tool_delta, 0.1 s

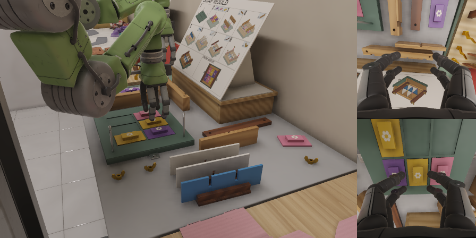R -73 346 736, 0 100 0, -36 0 93, 46, tips 18 -31 147, 18 31 146, -18 31 147, -18 -31 147. L -62 270 1028, 0 100 0, -43 0 90, 66, tips 18 41 147, 18 -41 146, -18 -42 147, -18 41 146. Base. Camera 407, 0 45 89, 100 1 0

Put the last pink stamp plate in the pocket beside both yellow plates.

R475484463500500503501t500499500i500500500m500500500r500500500 L500500500500500500501t500500500i500500500m500500500r500500500 B500500500
